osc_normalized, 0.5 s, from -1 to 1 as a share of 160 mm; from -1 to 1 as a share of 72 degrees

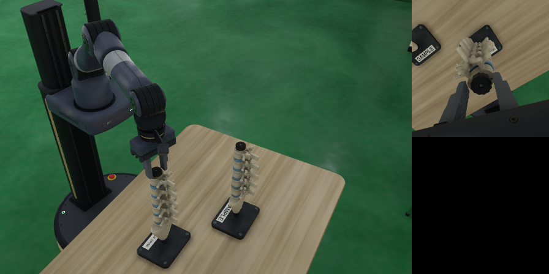R 647 -237 334, 0 0 -100, -17 -99 0, 38. Base. Camera 1244 -768 1089, -49 60 -63, 78 62 0

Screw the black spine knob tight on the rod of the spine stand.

[-0.002, -0.001, 0.020, 0.000, 0.001, 0.278, 0.31, 0.000, 0.000, 0.000]
